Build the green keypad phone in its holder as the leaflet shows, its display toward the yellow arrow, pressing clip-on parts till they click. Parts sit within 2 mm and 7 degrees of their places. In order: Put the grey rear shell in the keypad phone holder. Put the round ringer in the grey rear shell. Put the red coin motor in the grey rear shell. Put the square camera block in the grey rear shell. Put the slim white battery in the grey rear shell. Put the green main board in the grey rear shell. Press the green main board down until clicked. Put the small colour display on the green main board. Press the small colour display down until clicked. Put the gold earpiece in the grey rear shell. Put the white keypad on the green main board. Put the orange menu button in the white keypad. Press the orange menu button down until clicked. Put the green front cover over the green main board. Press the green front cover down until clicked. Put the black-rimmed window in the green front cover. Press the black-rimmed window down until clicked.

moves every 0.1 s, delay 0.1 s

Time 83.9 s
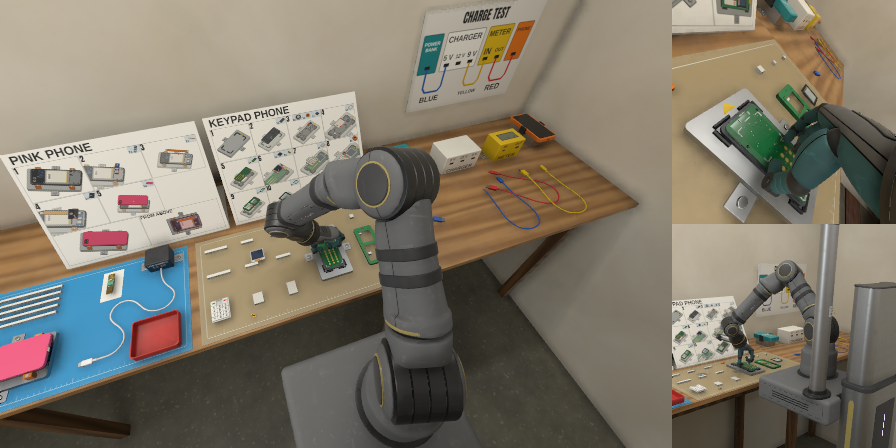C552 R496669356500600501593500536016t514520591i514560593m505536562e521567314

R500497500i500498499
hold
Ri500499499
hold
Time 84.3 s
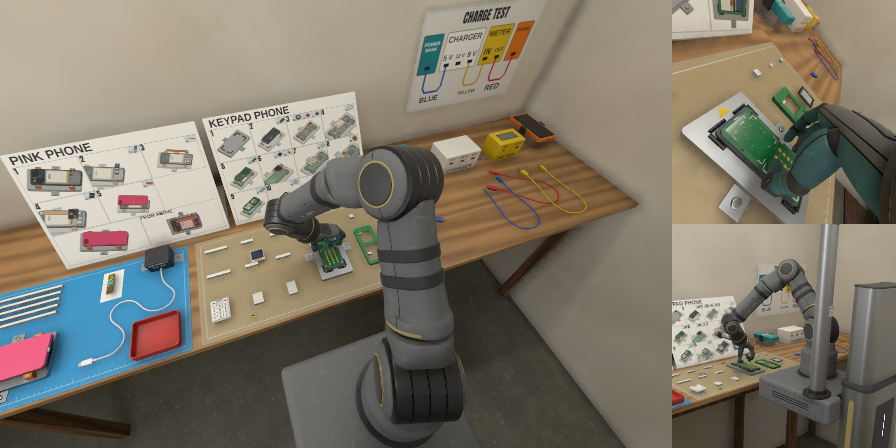C552 R496667356500600501593500536017t514519591i514560592m505536562e521566313

R498498500t499495500i500505499
R494494500t499494500i499506500
R482492499501500501500
R466493499503501501500
R450496498504501501500
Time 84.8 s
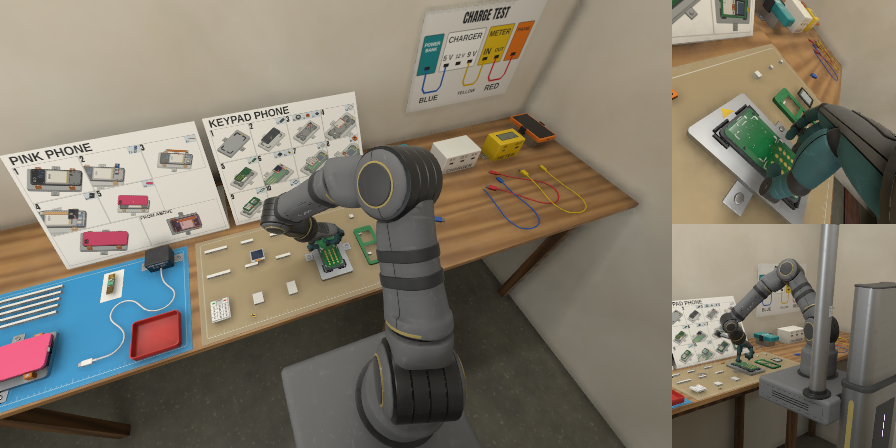C552 R494665356500600501593500536024t514514591i513565592m505536562e521566312

R437499497505501501500
R429500496506501502500
R426500496507501502500
R429501496506501502500
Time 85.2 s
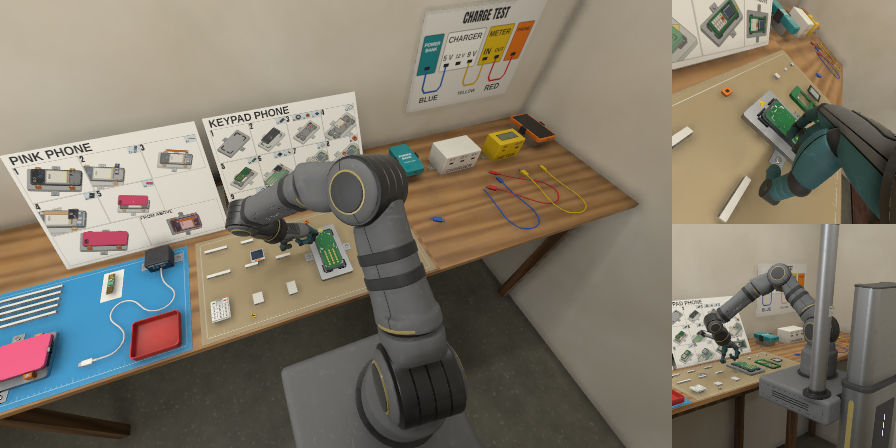C552 R474664355498600506594499535025t513513591i513565592m505536562e510572315

R436503496506501502500
R451508497
R470512498503501501500
R487513500
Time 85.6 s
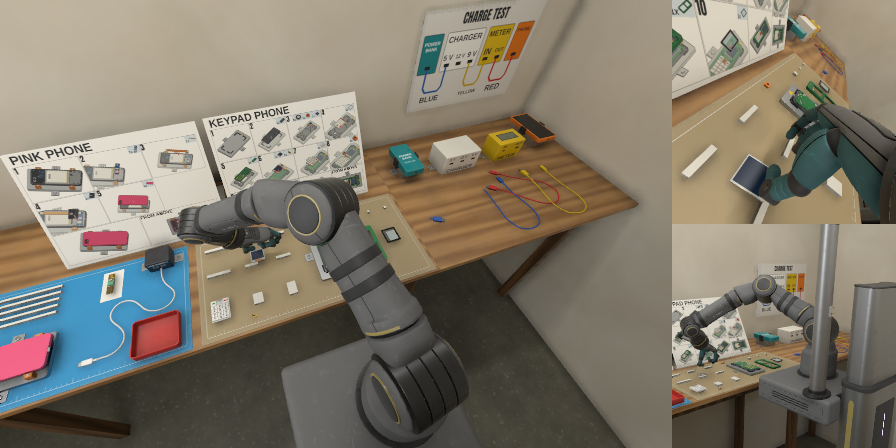C552 R452665354497599513594499533025t513513591i513565592m505536562e495583314

R496508500
hold
hold
hold
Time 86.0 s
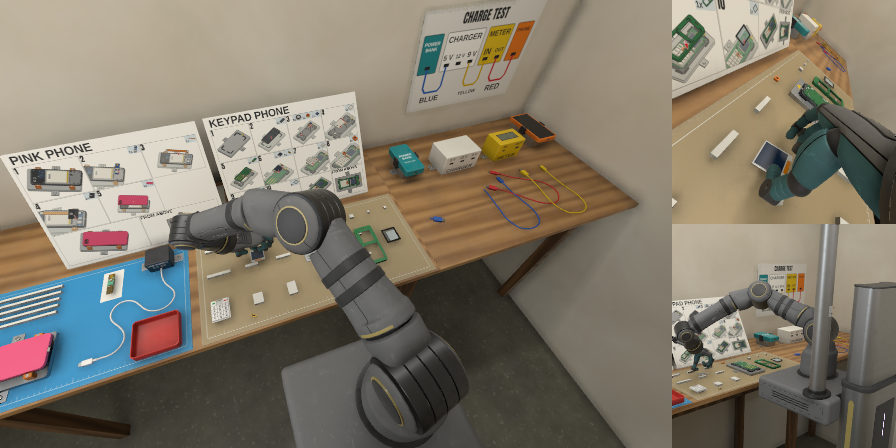C552 R448669353497599514595498532025t513513591i513565592m505536562e492587314

R501505500500499501500
R501511500500499502500
R502514500500499502500
R501513500
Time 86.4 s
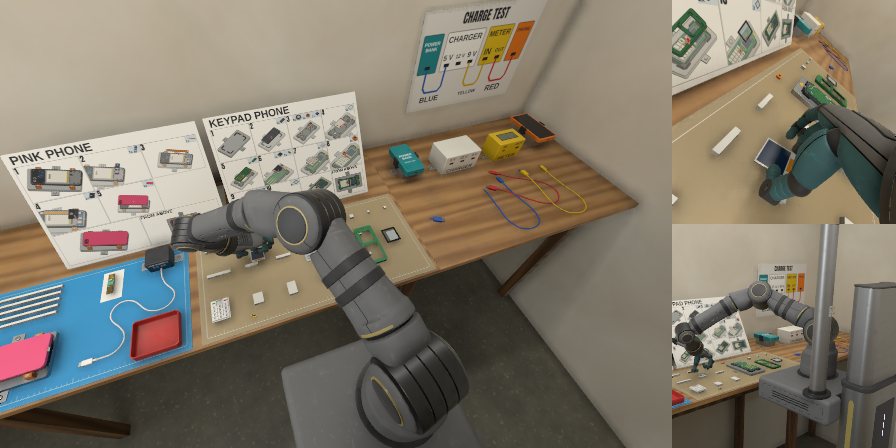C552 R448671353495599514594500533025t513513591i513565592m505536562e492587314

R501508500
R501503500500500501500
hold
hold
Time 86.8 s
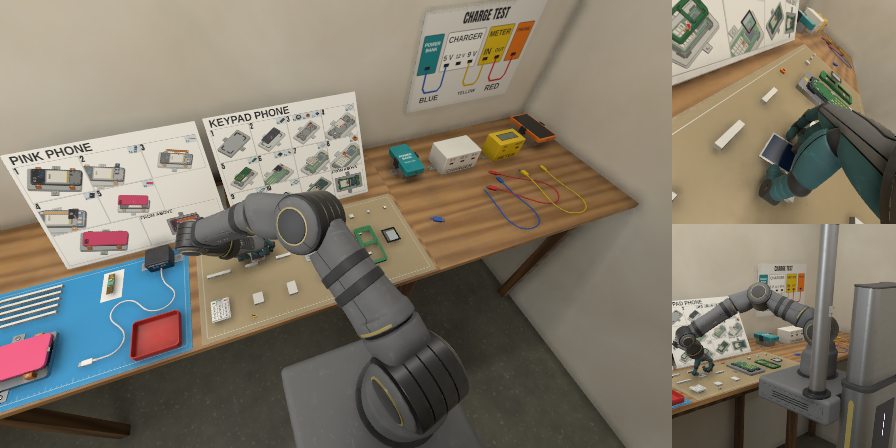C552 R448674353494599514594501534025t513513591i513565592m505536562e492589315

hold
Rt500503500i500497500
Rt501505500i501495500
Ri501495500
Rt500503500i501495500
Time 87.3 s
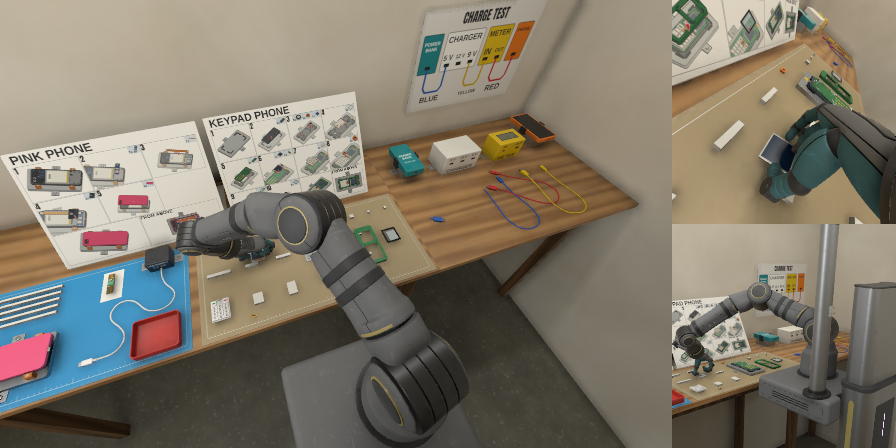C552 R448674353494599514594501534022t514515591i513563592m505536562e492588315

Rt499498500i500499500
Rt499500499i500497499m500500499
Rt500503499i501495498m500500498
Rt500502499i500497498m500500497
